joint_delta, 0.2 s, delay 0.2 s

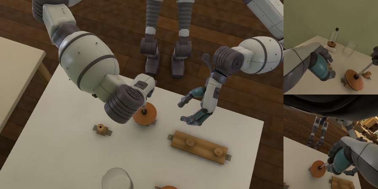R joints 149 25 -108 73 -32 101 72, 738 -62 1048, 0 1 -100, -92 40 0, 32, tips 21 32 153, 34 84 155, 9 85 155. L joints 83 52 -41 127 45 -65 95, 736 95 951, 22 -72 -66, -96 -29 -1, 36, tips 21 -29 153, 30 -86 154, 6 -86 154. Torso joints 291. Base. Camera 1139 17 2011, -40 -8 -92, -11 99 -4

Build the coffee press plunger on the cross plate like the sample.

R555400406486417644064499t499499500i501500500m500499500 L498501500501499502501500t500499500i500500500m500500500 T501 B500500500
